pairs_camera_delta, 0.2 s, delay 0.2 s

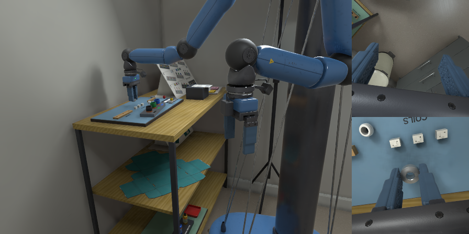R -231 -102 1294, 4 95 30, -38 30 -88, 28. L 167 64 637, 5 95 30, 24 28 -93, 94. Base. Camera 1200, -5 -95 -30

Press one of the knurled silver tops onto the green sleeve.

R: position x=+61 y=+1 z=-66 rotation rx=-0.1 ry=+0.1 rz=-0.2 grip=-28 | L: position x=+0 y=+0 z=+0 | base forward=+0 left=+0 turn_left=+0.0
